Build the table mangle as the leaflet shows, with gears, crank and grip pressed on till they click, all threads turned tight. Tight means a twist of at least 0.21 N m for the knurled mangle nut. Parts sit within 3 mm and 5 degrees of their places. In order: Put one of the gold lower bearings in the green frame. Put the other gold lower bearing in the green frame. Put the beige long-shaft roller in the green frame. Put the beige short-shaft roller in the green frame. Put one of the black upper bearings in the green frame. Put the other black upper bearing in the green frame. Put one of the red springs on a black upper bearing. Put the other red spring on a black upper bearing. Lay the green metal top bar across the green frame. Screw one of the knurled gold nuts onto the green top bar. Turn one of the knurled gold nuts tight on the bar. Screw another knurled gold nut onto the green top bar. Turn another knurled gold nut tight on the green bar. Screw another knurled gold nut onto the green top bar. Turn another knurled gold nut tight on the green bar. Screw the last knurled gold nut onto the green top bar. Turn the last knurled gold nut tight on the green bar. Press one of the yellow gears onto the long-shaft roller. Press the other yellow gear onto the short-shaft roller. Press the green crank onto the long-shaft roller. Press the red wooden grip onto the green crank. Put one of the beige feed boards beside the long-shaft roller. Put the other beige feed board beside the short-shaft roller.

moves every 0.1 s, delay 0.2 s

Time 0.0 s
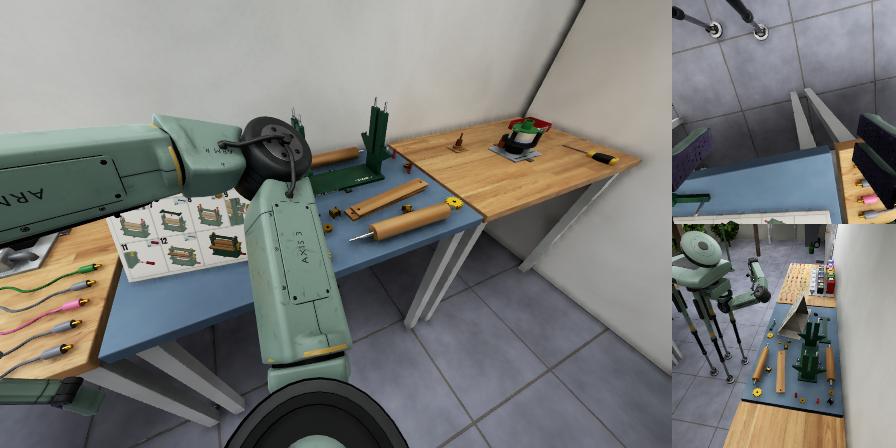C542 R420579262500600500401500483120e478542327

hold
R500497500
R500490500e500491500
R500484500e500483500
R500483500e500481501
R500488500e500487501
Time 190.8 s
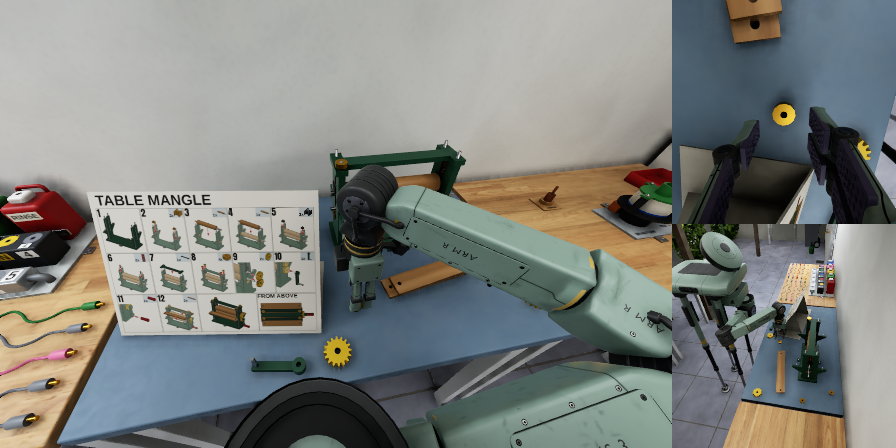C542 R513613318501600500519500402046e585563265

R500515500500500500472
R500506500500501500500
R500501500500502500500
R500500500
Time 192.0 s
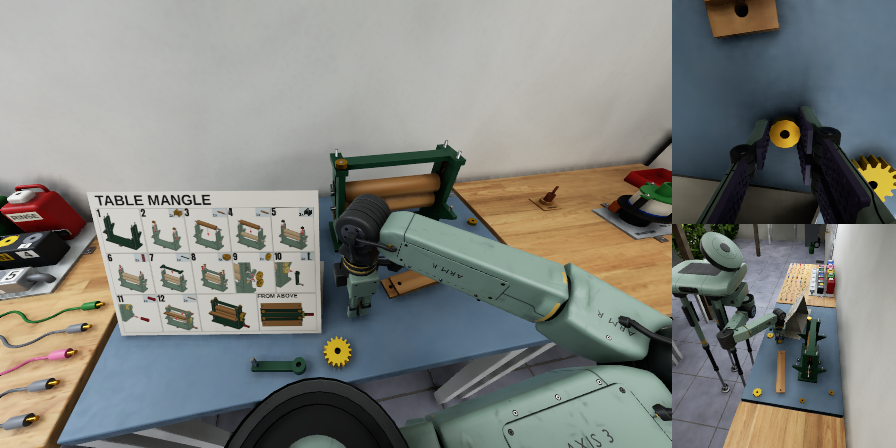C542 R513622318501600500517500402025e585566265

R499472506502495500500
R498463510503492500500
R498456514504488500500
R498450517504485499500e494474505
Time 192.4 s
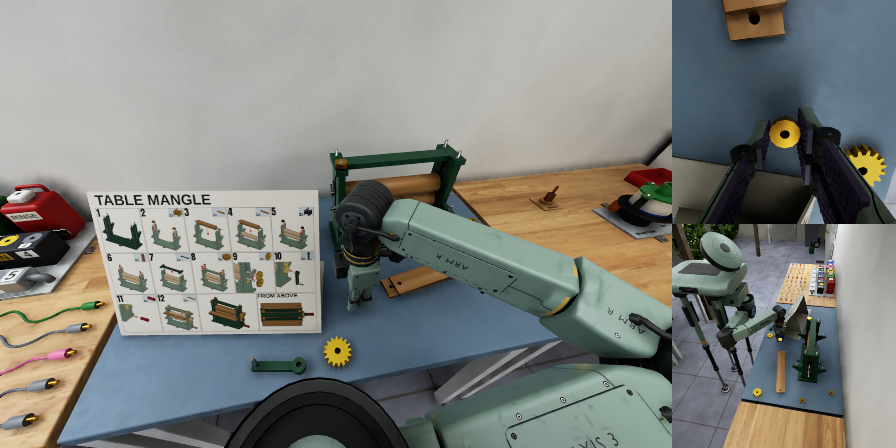C542 R512613319501600502522502402025e584562266

R498449517504484499500e490466503
R497447518504482499500
R497447518504482498500
R497449518503482498500
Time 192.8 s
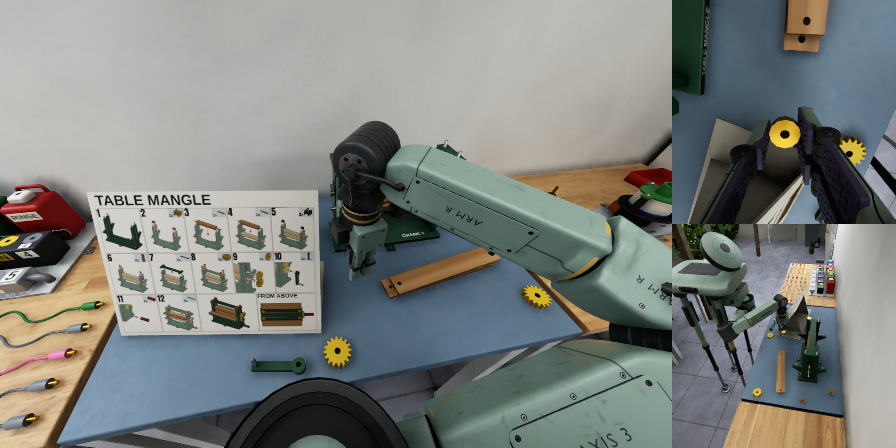C542 R512591326501600508544507410025e581550269

R497450518501482498500
R497449520500482498500
R497455525500483498500
R496462531499483498500
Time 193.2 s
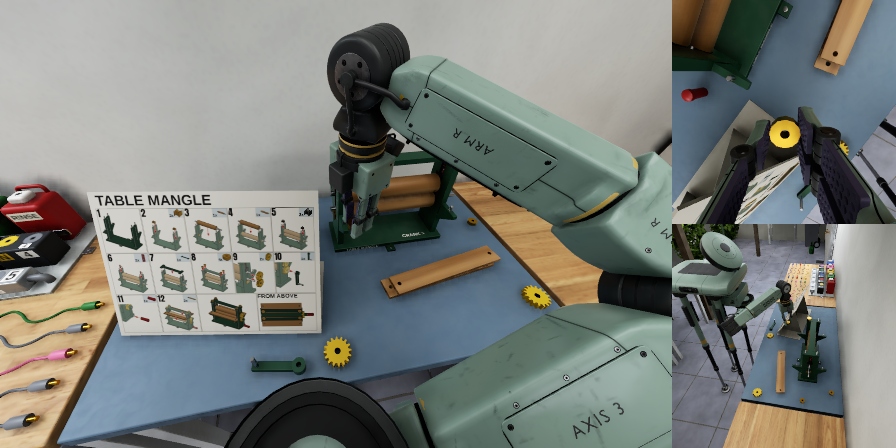C542 R510568334500599511567508426025e574542278

R494471539498482497500
R492480547498482497500
R489489551497482498500
R488497552496483499500e465491534
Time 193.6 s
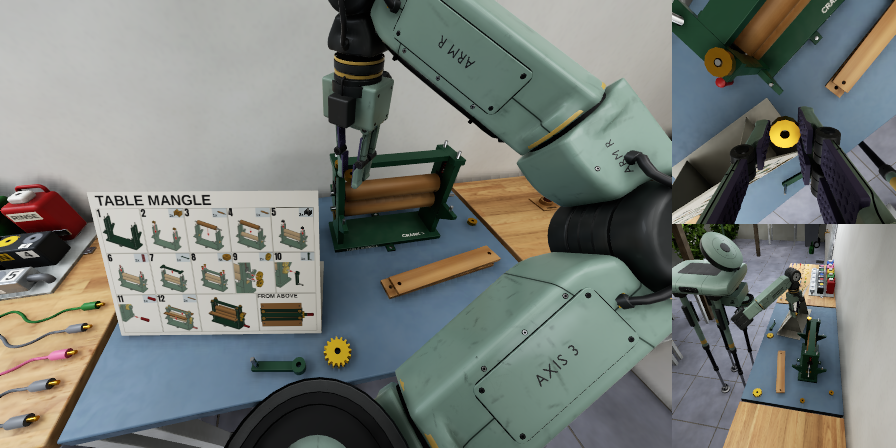C542 R508552349500600508585504447025e563536292

R488505548497484499500e467493529
R488510542497486499500e470498527
R492511531498490499500e478501519
R496509519499494499500e487502511
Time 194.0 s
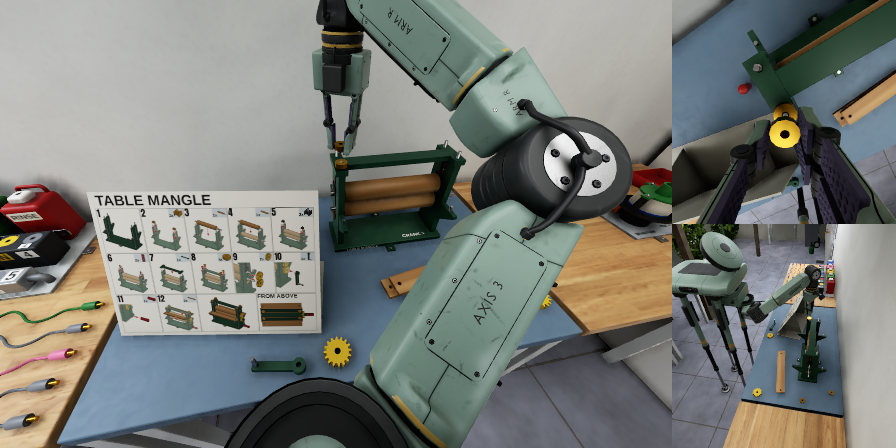C542 R503551370500600502595501470025e548533307

R499505509500497500500
hold
hold
hold
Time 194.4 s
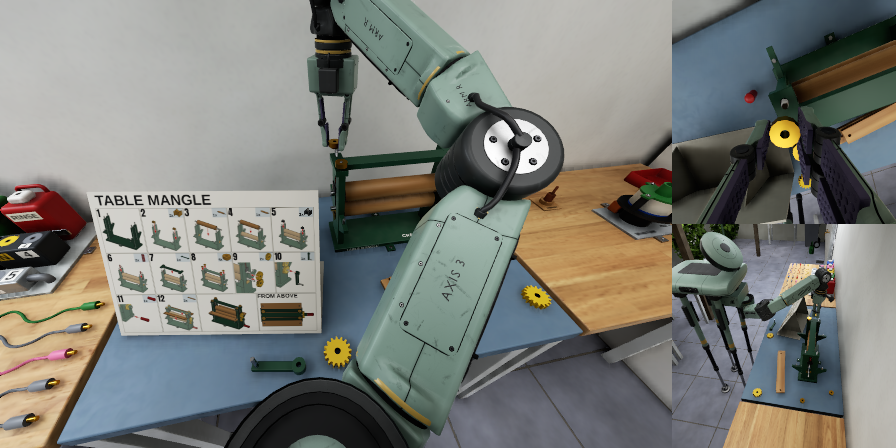C542 R501554377500600500598500478025e545534310

R501501503
R502502506
R502503509
R502504509501500500500
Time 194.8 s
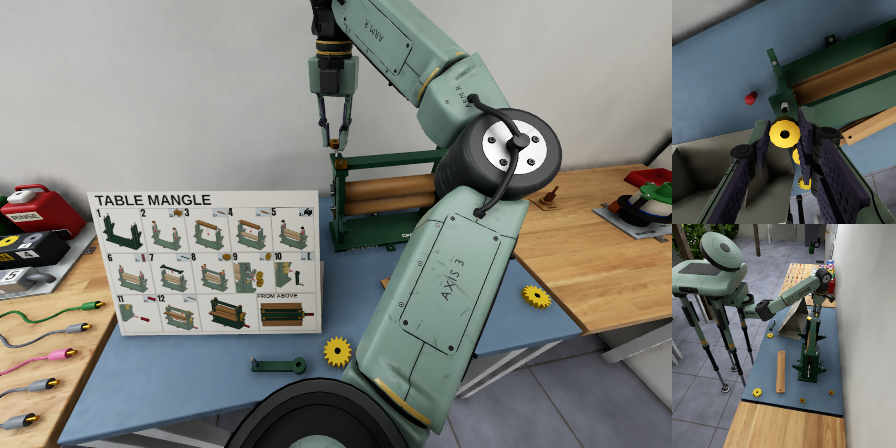C542 R501554378500600499597500478025e544534311

R501504506
R501504502
R500505501
R500505500
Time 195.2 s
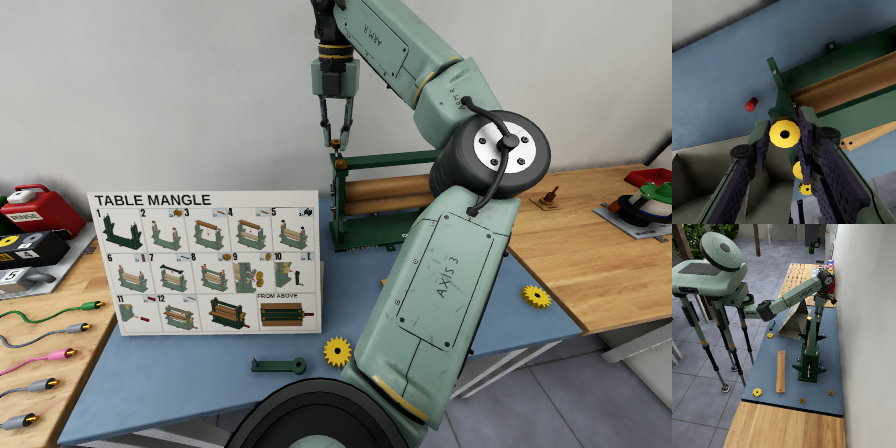C542 R502556381500600500597500478025e544535312

R500504500
R500503500
R500502500
hold
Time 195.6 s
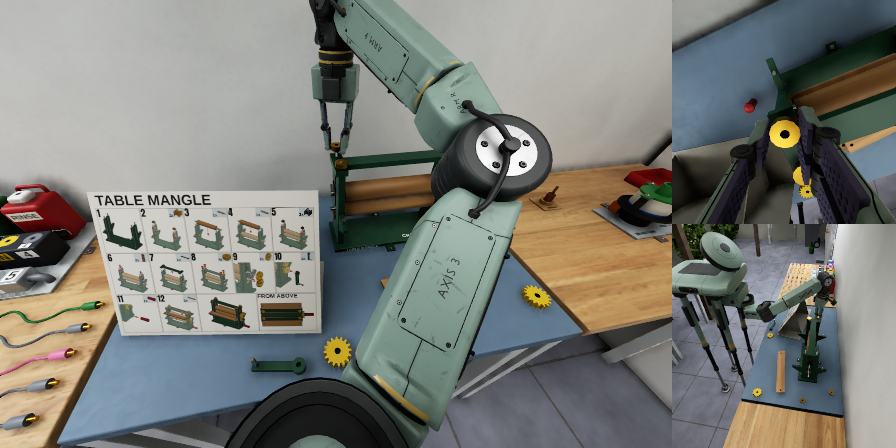C542 R502558381500600500597500478025e544536312

hold
R500500500500480500500
R500500500500459500500
R500500500500453499500
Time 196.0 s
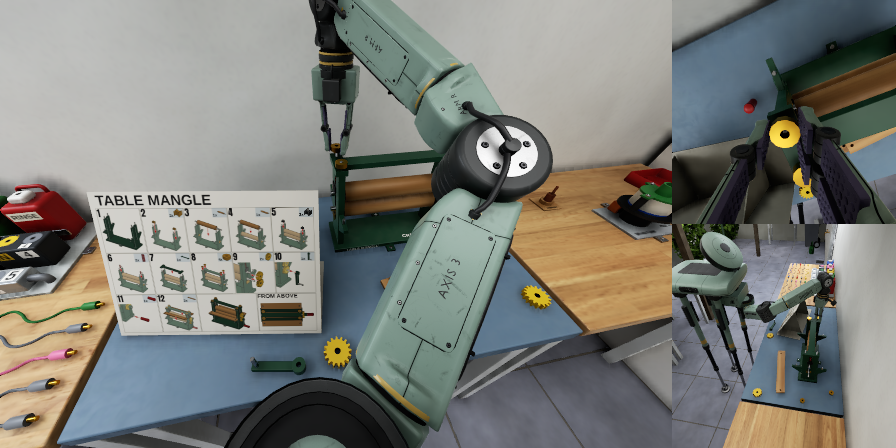C542 R502558381500600500600500490025e545537312

R500500500500452499500e499501501
R500500500500452500500
R500499500500453500500e500499500
R500500500500453500500e500497499
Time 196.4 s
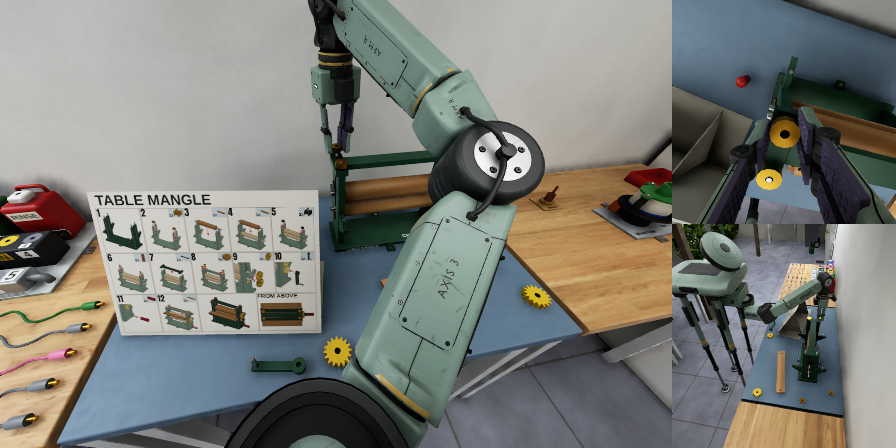C542 R502558381500600501581500558025e545538313

R500500500500453500500
R500500501500453500500e500500500
R500501501500456499500
R501503501500473499500
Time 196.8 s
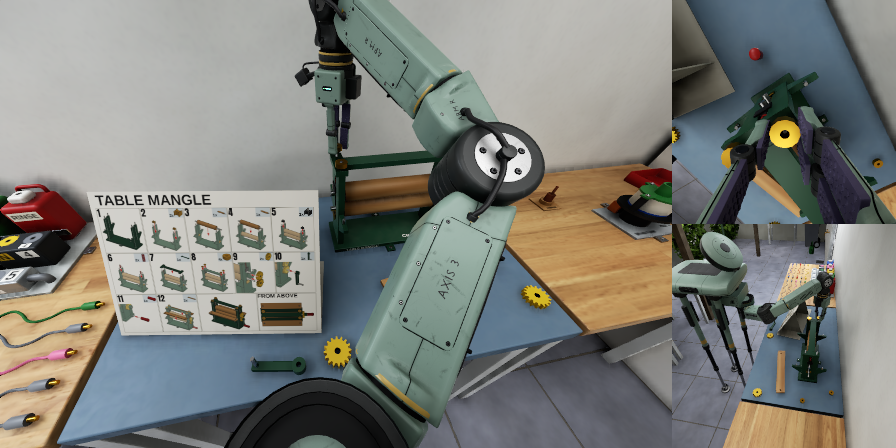C542 R502558381500600500522500597025e545538313

R501506501500493500500e503501498
R500504501500520500500
R500502501500541500500
R500502501501550500500
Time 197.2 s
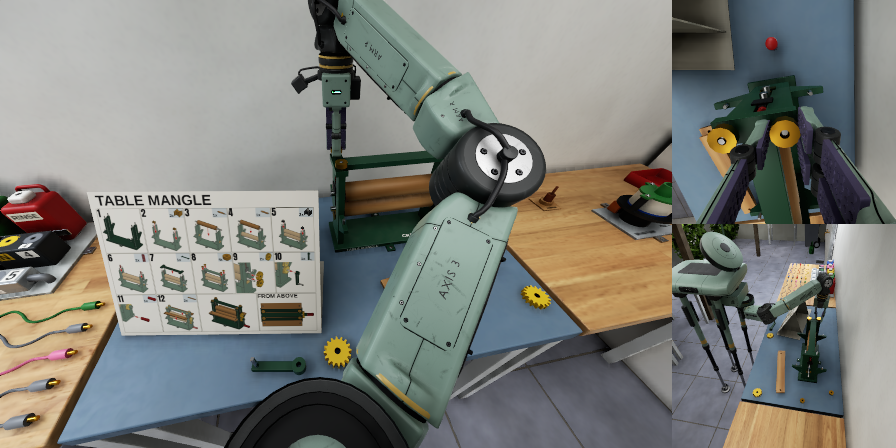C542 R502559381500600500511500599025e545538313

R501502501501551500500
R501502501500552500500
R501502501500551500500
R501502501501551500500
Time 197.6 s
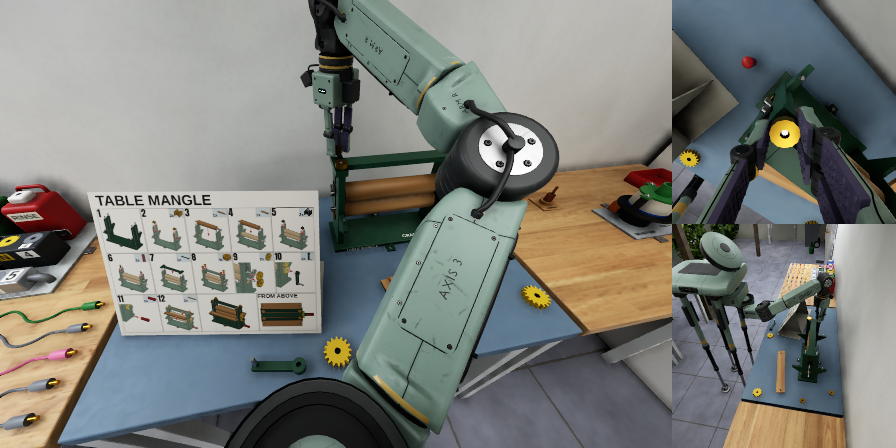C542 R502559381500600500576500565025e545534310

R501502501500551500500
R501502501500552500500e500498498
R501502501500551500500
R501502500500551500500e500498498
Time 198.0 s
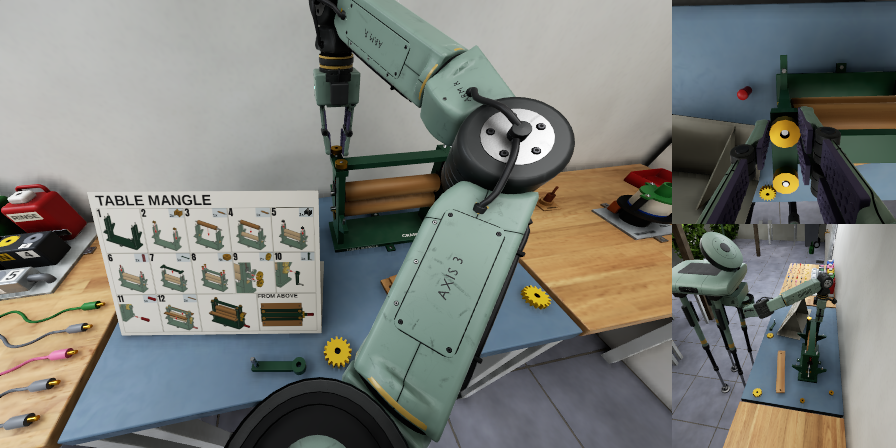C542 R502559381500600500600500496025e544531308

R501502500500550500500e501502501
R501502500500551500500
R501502500500552500500e501502501
R500502500500551500500
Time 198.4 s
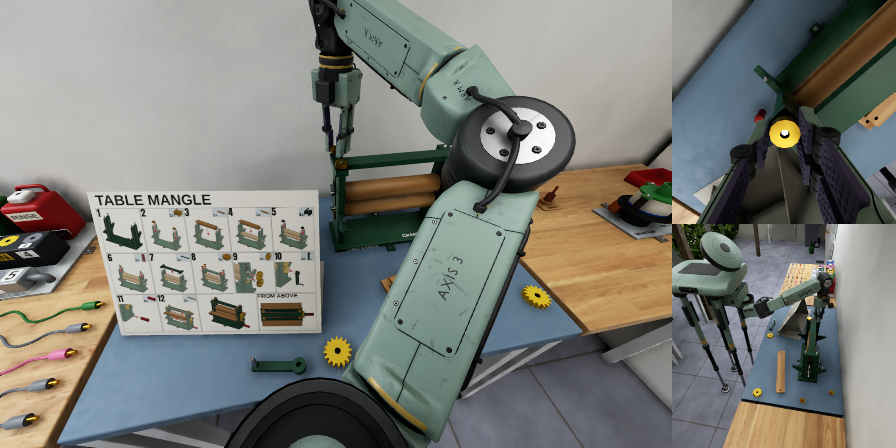C542 R502559381500600500570500428025e544530308

R500502500500551500500e501499499
R500502500500552500500e502503501
R500502500500551500500
R500502500500551501500
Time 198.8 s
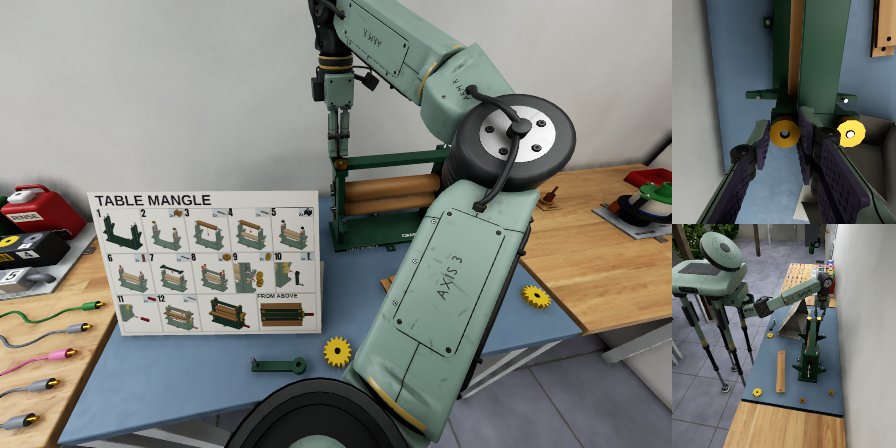C542 R502560381501600500500500400025e544531308

R500502500501547500500e499494495
R500502500500530500500
hold
R499502500500502500500
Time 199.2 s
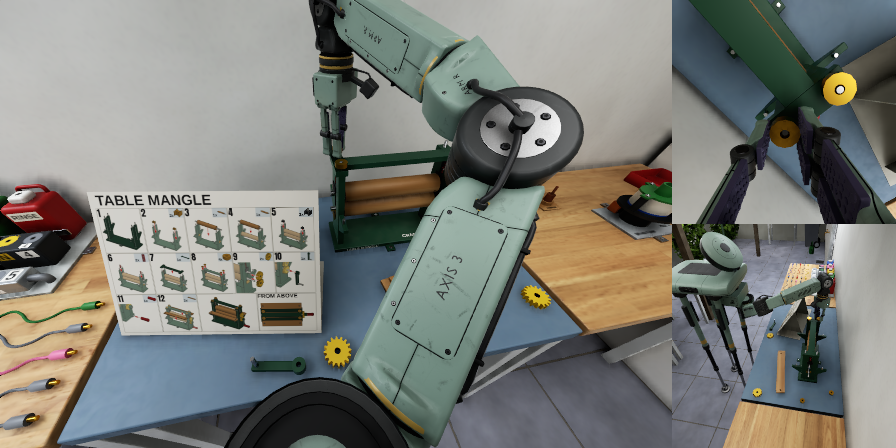C542 R502559381500600500442500419025e543528307

hold
R499502500500501500511
R500502500500502500500
R500501500500499500500
R500500500500479500500
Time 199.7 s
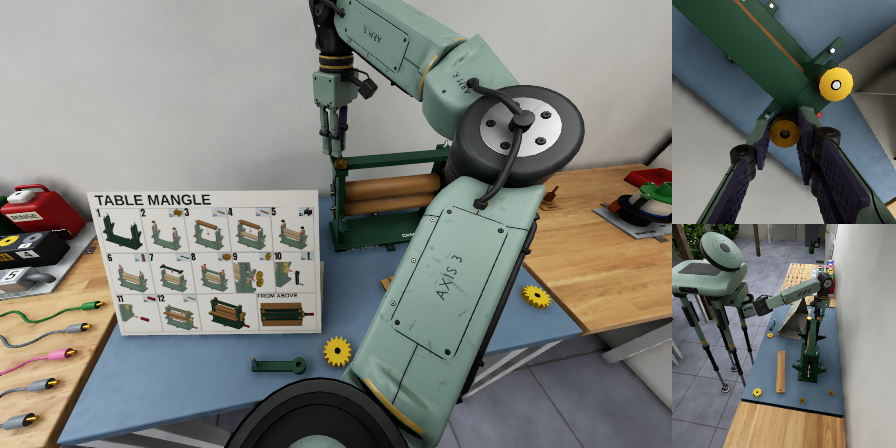C542 R502560381500600500440501420028e543528306

R499500500500458500500
R500500500500449500500
R500500500500447500500
R500500500500448500500
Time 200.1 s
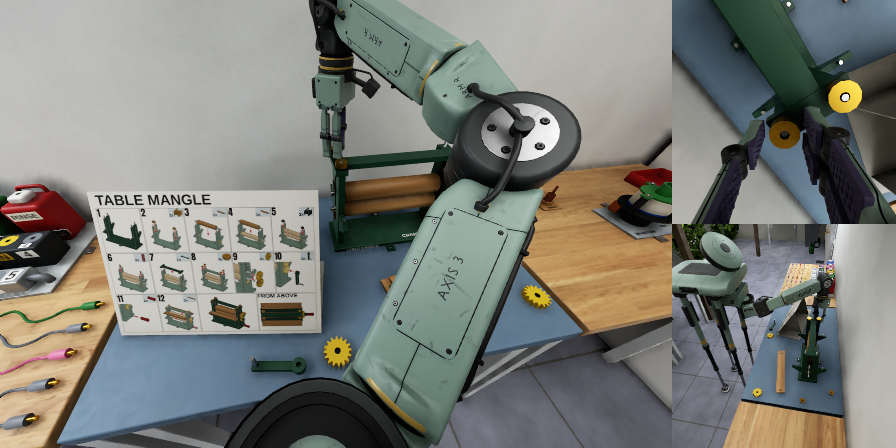C542 R502560381500600501478501402036e544531308

R500500500500447499500
R500500500500446499500
R500500500499446499500
R500500500499447500500
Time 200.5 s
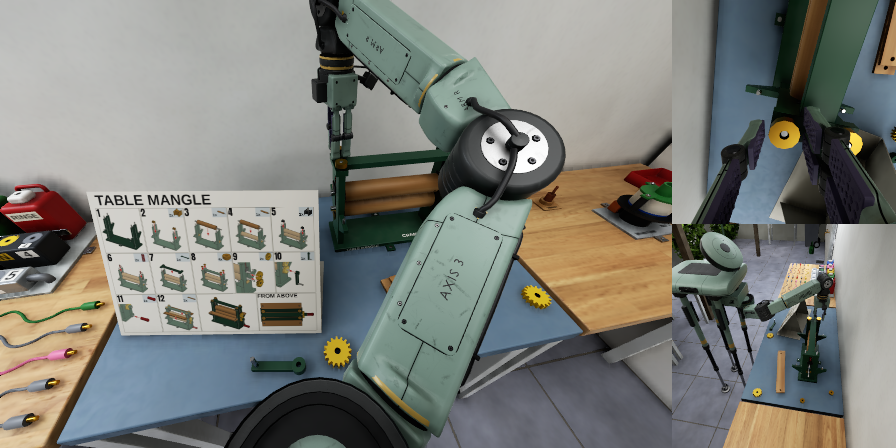C542 R502560381500600501556500417036e545536311

R499500500500446500500
R500500500500446500500
R500500500500446500500e500503502
R500501500500446500500
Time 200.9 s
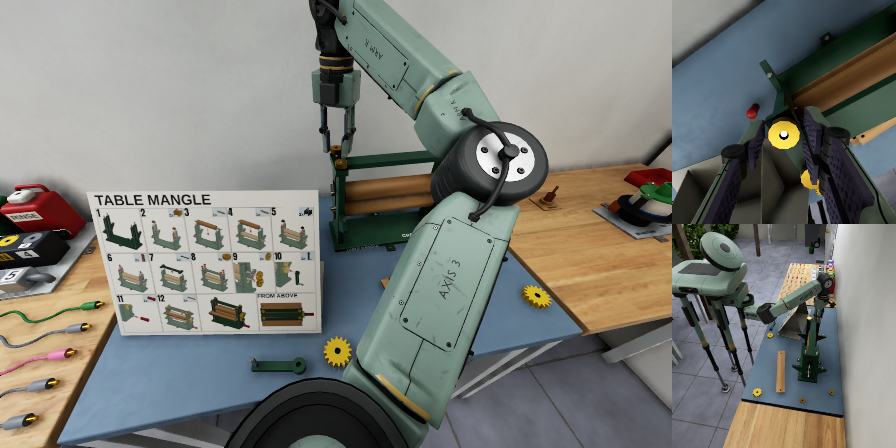C542 R502560381500600500599500483036e545539313

R500500500500447499500e500499500
R500500500500448499500e500497499
R500500500500447500500e500498499
R500500500499447500500
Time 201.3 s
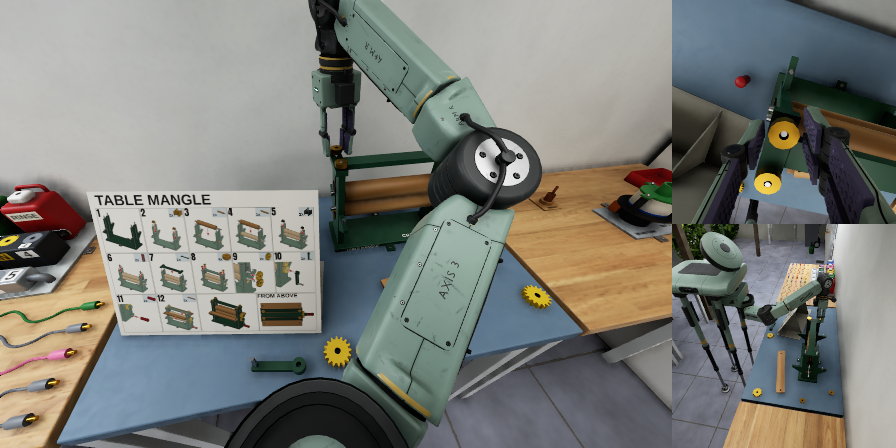C542 R502560381501600500580499560036e545540313

R501500500500446500500e500500501
R500500500500446500500e501498499
R500500500500447500500e500498499
R500500500500447500500
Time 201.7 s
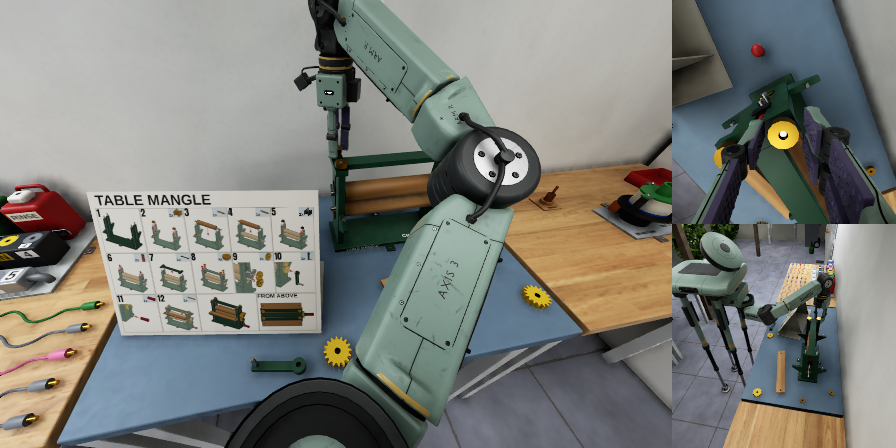C542 R502560381500600500512500599036e546540313

R500500500500446499500e500500500
R500500500500447499500e499498500
R500500500500447500500e500499499
R500500500499446500500e500500500
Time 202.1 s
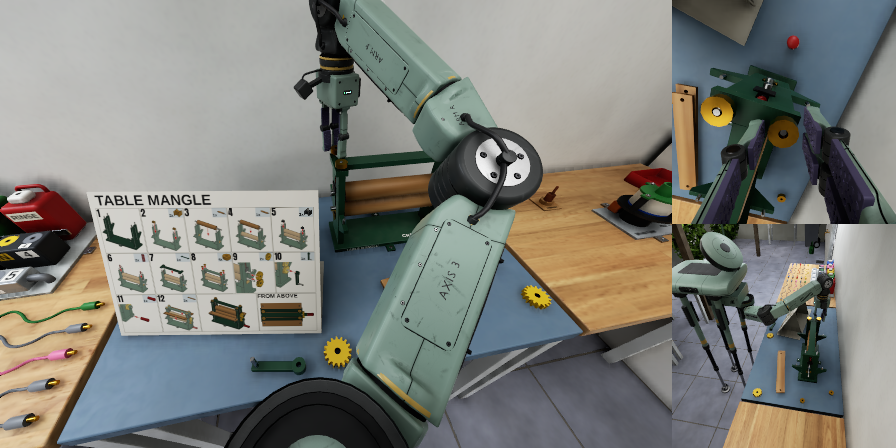C542 R502560381501600501436500577036e545540313

R500500500500447500500e500499500
R500500500500446500500
R501500500500451499482e499500501
R500500500500469499500
